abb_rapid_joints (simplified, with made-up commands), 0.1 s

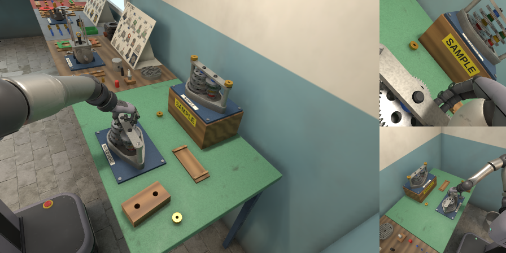R joints 145 45 35 129 72 50 -95, 461 -123 126, -1 0 -100, 100 -2 -1, 26, tips 13 19 105, 21 57 105, 6 57 105, -8 36 47. Torso joints 662. Base. Camera 300 -685 636, 46 59 -67, 84 -54 10
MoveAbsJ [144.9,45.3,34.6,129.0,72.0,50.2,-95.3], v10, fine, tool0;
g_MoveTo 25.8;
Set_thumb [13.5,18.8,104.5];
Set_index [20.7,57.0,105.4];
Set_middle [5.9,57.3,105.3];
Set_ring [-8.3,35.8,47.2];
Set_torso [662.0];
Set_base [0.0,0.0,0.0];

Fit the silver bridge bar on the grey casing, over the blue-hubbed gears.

MoveAbsJ [144.9,45.3,34.6,129.0,72.0,50.2,-95.2], v10, fine, tool0;
g_MoveTo 29.9;
Set_thumb [13.5,16.4,104.5];
Set_index [20.7,60.5,105.4];
Set_middle [5.9,60.9,105.3];
Set_ring [-8.3,35.9,47.2];
Set_base [0.2,-0.1,0.0];
